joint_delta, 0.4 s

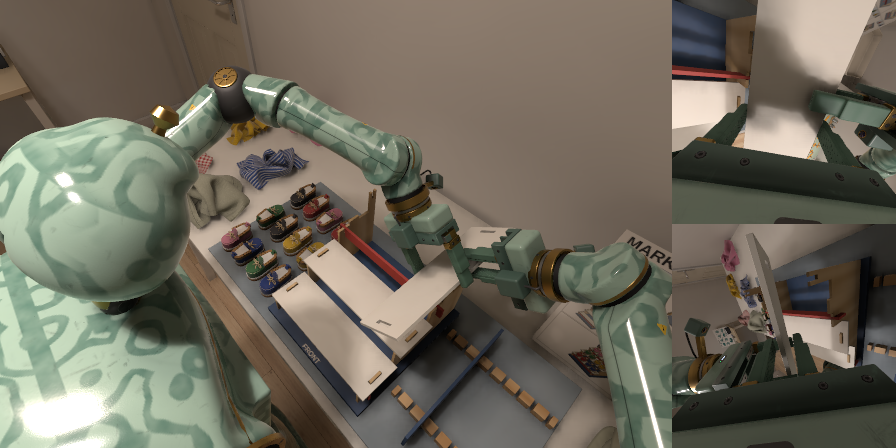R joints 103 55 -83 94 -71 79 12, 529 -166 299, 0 77 -64, -1 -64 -77, 26. L joints 120 9 -104 87 138 -50 80, 488 -140 282, 0 -64 -77, -1 -77 64, 93. Torso joints 263. Base. Camera 145 -281 799, 42 50 -76, 75 -66 -2

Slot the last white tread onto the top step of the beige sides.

R504503501495501511493500 L500499500500500500500490 B500500500
